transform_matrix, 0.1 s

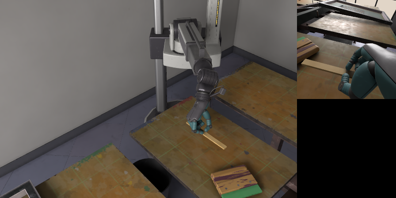R 829 93 989, 38 33 -86, 65 -76 0, 0, tips 17 35 105, 19 59 104, 7 34 78, -8 30 71, -17 31 63. Camera 1698 13 1864, -77 -12 -62, -11 99 -5
matrix: 0.653 0.655 0.380 0.829 0.563 -0.756 0.334 0.093 0.506 -0.004 -0.863 0.989; gripper: 0.000; thumb: 0.017 0.035 0.105; index: 0.019 0.059 0.104; middle: 0.007 0.034 0.078; ring: -0.008 0.030 0.071; little: -0.017 0.031 0.063

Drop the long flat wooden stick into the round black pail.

matrix: 0.678 0.601 0.422 0.817 0.512 -0.799 0.314 0.071 0.527 0.003 -0.850 0.996; thumb: 0.017 0.036 0.104; index: 0.020 0.056 0.103; middle: 0.007 0.033 0.078; ring: -0.008 0.030 0.069
